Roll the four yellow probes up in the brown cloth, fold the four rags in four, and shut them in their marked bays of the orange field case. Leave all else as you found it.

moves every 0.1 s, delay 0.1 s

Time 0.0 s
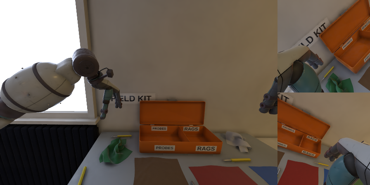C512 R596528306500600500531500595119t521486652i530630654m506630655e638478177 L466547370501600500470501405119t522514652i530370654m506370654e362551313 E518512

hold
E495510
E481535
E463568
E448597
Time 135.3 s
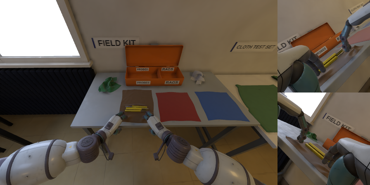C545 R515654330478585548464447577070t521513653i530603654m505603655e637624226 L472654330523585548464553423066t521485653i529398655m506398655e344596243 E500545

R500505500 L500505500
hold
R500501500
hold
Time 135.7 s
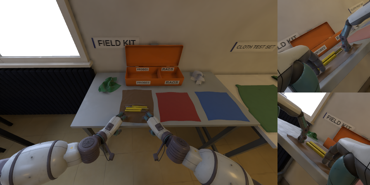C545 R515656330478585548464447577070t521513653i530604654m505604655e637624225 L472656330522585548464553423070t521487653i529396655m506396655e344597243 E500545

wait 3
L500501500
R500501500 L500502500
L500502500
L500502500
L500502500
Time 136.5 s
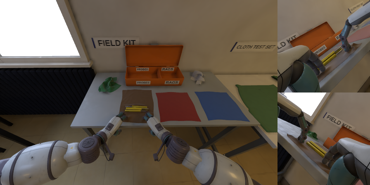C545 R515656330478585548464447577070t521513653i530604654m505604655e636624224 L472656330522585548464553423070t521487653i529396655m506396655e344598243 E500545

L500503500
R500501500
L500502500
hold
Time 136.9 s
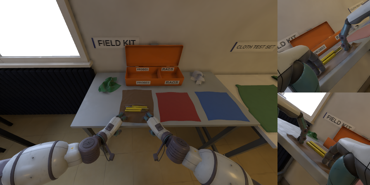C545 R515656330478585548464447577070t521513653i530604654m505604655e636624224 L472657330522585548464553423070t521487653i529396655m506396655e345598242 E500545

hold
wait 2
R500501500 L500501500
L500502500
R500501500 L500503500
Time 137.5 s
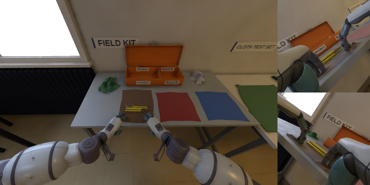C545 R515656330478585548464447577070t521513653i530604654m505604655e636625224 L472658330522585548464553423070t521487653i529396655m506396655e345598242 E500545

R500501500 L500503500
L500503500
R500501500 L500503500
Lm500501500
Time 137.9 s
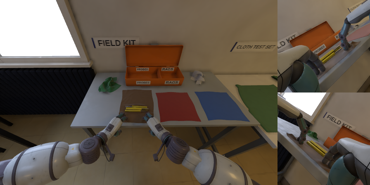C545 R515657330478585548464447577070t521513653i530604654m505604655e636625224 L472659330522585548464553423071t521487653i529396655m506395655e345599242 E500545

hold
Lm500502500
L500502501i501501499m500503500
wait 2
Lm500503500
R500501500
R500502500
R500503501 Li500500501m500504500
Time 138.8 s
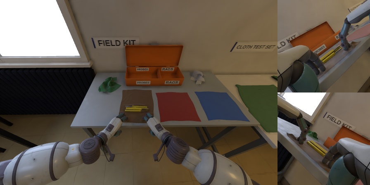C545 R515657330478585548464447577070t521513653i530604654m505604655e636625224 L472659330523584549464554424071t521488653i530397654m506395654e345599242 E500545

R500502501
R500502500
Rm501499500 Lm500504500
Li499500500
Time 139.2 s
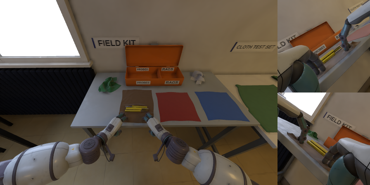C545 R515658330478585548464447577071t521513653i530604654m505605655e636625224 L472659331523584549464554424071t521488653i530396655m506396654e345599242 E500545

Lm500504500
hold
Rt500502500i500498500m500497500 L500502500t500498500i500502500m500501500
R499500500t500505500i500497500m500498500 Lt500495500m500502500
R499500499t500502500i500499500m500499500 L501501499t500499500i501500500m500501500
R499500498t500502500i500497500m500496500 L501501498t500498500i500503500m500501500
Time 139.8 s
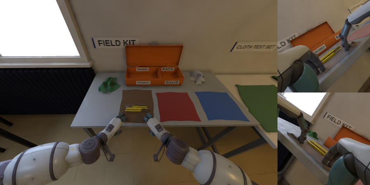C545 R515658330478585548464447577067t521515653i530602654m506604655e636625223 L472659330523584549464554424068t521485653i529396655m506395654e345599242 E500545

R499500498t500503500i500496500m500495500 L501501498t500497500i500504500
Rm500495500 L501500498t500497500m500501500
R499500499t500501500i500499500m500499500 L501500498t500496500i500504500
R499500498t500505500i500496500m500498499 L501500498i500504500
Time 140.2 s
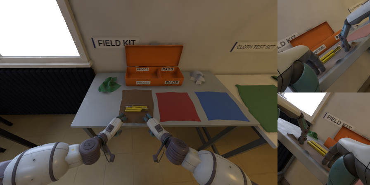C545 R514657330478585548464447577062t521518653i530600655m506601655e636625223 L472658330523585548464553423065t521482653i530398655m506396654e345599242 E500545

R499499498t500505500 L501500499t500497500i500504500
R499499498t500505500i500496500m500497500 L501499499i500505500
Rt500505500i500495500m500497500 L501499498t500497500
R499499499t500499500i500499500m500500501 Lt500497500i500505500
